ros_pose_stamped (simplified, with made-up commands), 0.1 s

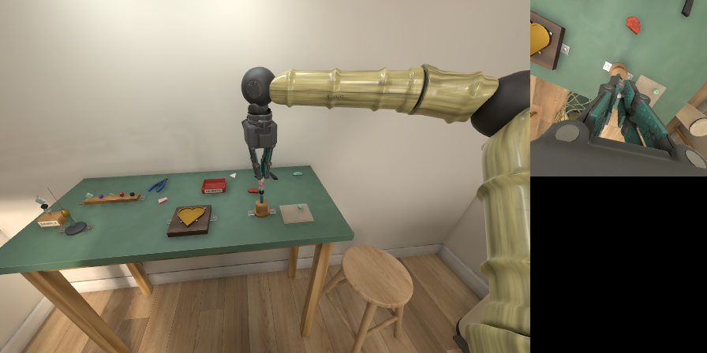R 657 -75 167, 0 -1 -100, 15 -99 1, 10. Camera 139 -13 468, 84 -12 -53, -14 -99 0
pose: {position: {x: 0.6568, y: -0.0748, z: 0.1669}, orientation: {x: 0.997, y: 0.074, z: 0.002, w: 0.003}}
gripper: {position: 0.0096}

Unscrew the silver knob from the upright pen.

pose: {position: {x: 0.6570, y: -0.0751, z: 0.1667}, orientation: {x: 0.997, y: 0.074, z: 0.002, w: 0.003}}
gripper: {position: 0.0217}
